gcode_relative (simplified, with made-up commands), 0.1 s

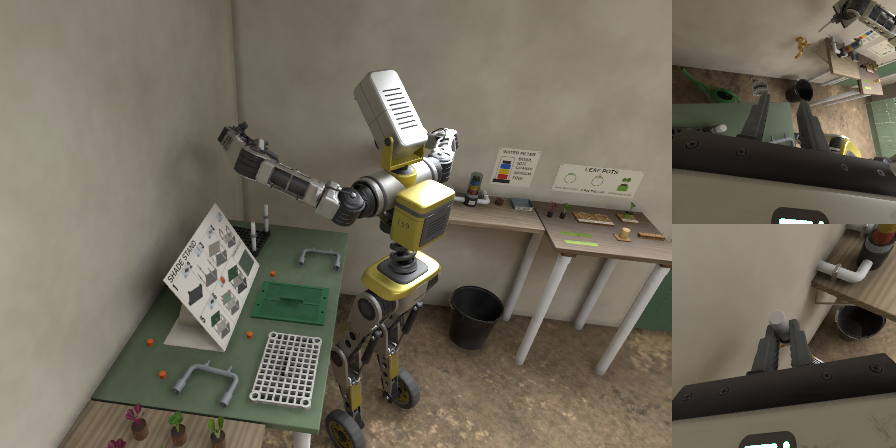R 449 -607 184, -8 -76 -65, -99 11 0, 14. L 547 138 359, 0 -81 -58, -84 -32 45, 34. Base. Camera -709 1012 1073, 59 -59 -55, -67 -74 6

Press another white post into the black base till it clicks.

T1 G91 G1 X0.7 Y-0.1 Z0.2 A0.0 B0.0 C0.0 S0.3
M100 (base) 1.1 0.1 3.7
